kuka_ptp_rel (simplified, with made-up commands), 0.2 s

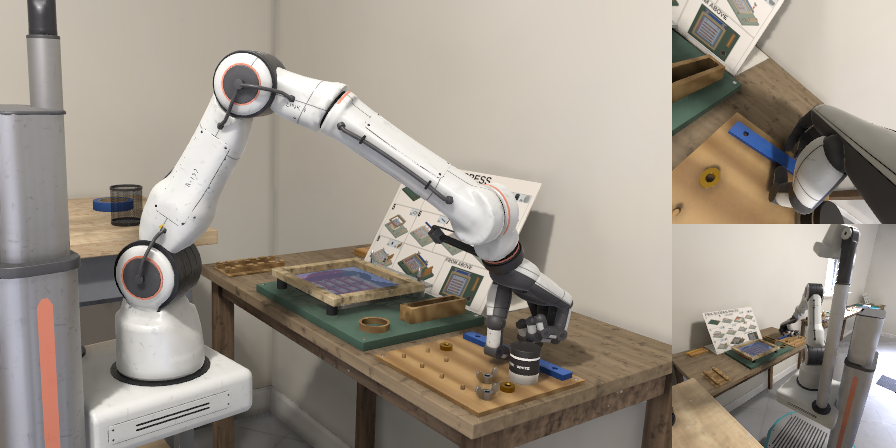R joints 54 22 100 27 47 -87, 499 -428 -1, -5 -1 -100, 99 -10 -5, 17, tips 24 39 155, 24 94 156, 9 62 105, -14 57 94, -30 55 85. Torso joints 352. Base. Camera -494 -1095 455, 64 74 -20, 76 -65 3

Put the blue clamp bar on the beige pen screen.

GRIP(10.0)
SET_thumb({thumb_x 0.5, thumb_y 4.0, thumb_z 0.0})
SET_index({index_x 0.7, index_y -3.4, index_z 0.0})
